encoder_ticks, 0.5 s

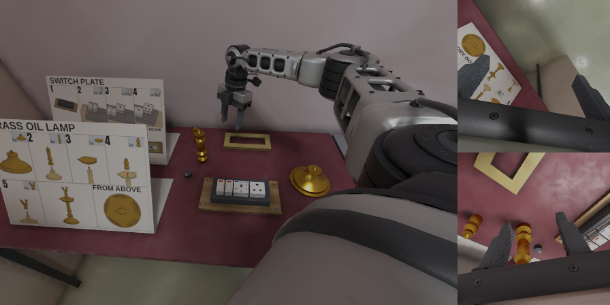R joints 80 62 -85 66 -84 84 91, 490 -448 146, -1 14 -99, -100 -3 0, 57. L joints 154 44 -119 103 135 -100 51, 346 208 460, 0 0 -100, 0 100 0, 110. Torso joints 454. Base. Head -44 44. Camera 99 -57 531, 52 -50 -69, -70 -72 0
2958,2756,1079,2799,1088,3006,3082,57,3797,2553,690,3222,3587,910,2631,110,454,0,0,2048,1546,2548

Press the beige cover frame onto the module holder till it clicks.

2886,2790,1094,2678,1126,2896,3345,110,3797,2553,690,3222,3587,910,2631,110,454,0,0,2048,1548,2548
